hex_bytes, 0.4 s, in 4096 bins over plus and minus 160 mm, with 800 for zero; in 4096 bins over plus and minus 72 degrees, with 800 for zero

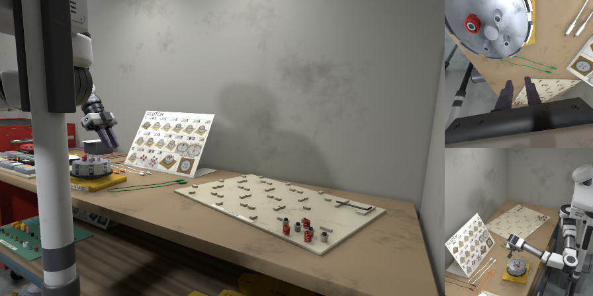R -390 149 996, 51 84 -19, 36 0 93, 25. Base. Camera 299, 1 14 99, 100 -4 0

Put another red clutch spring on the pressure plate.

436906A877FB87C7FAC59800800800
